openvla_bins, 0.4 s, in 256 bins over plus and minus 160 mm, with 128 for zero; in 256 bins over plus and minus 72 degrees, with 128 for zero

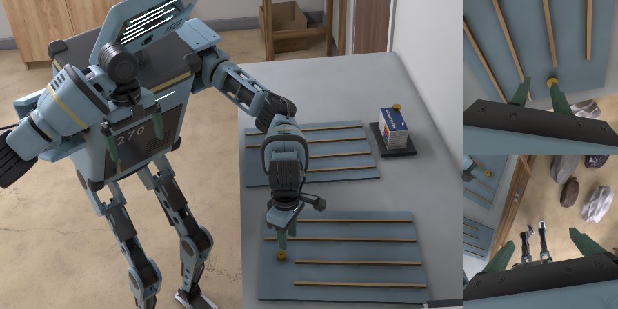R -216 -23 1283, 9 80 59, -77 43 -47, 110. L 141 212 1425, 9 79 60, -53 55 -65, 40. Base. Camera 1088, -9 -80 -59

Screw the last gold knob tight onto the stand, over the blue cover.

128 128 128 128 128 128 255 116 138 116 128 123 125 94 128 128 128
